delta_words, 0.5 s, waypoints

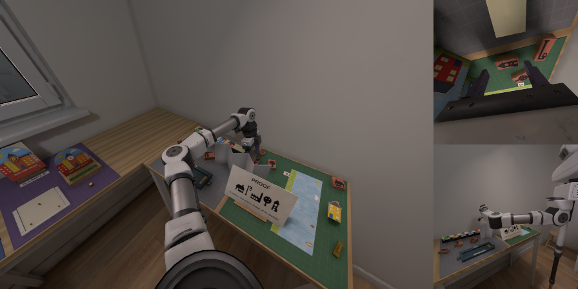R 195 531 532, 28 94 -20, 58 0 81, 76. Base. Camera 589, 0 65 76, 100 0 0

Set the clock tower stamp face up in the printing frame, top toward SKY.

R right 11 down 28 near 4 tipaway 0 close 40
